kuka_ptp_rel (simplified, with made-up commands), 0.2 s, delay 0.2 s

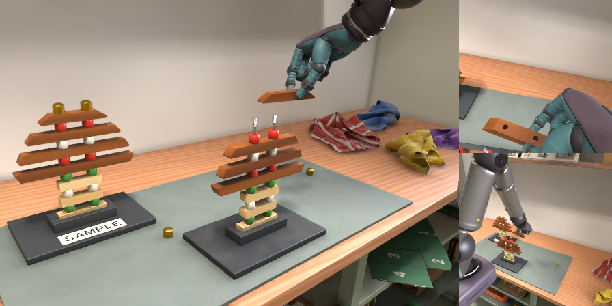R joints 57 25 47 130 -42 -7 47, 481 -5 273, 10 41 -91, 97 -24 0, 6, tips 15 31 124, 16 60 125, 7 45 63, -10 43 56, -22 42 51. Torso joints 852. Base. Camera 29 537 394, 71 -62 -33, -64 -77 4

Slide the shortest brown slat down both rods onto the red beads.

PTP_REL {A1 -2.63, A2 0.57, A3 -1.27, A4 0.04, A5 0.08, A6 -0.66, A7 -1.08}
GRIP(0.0)
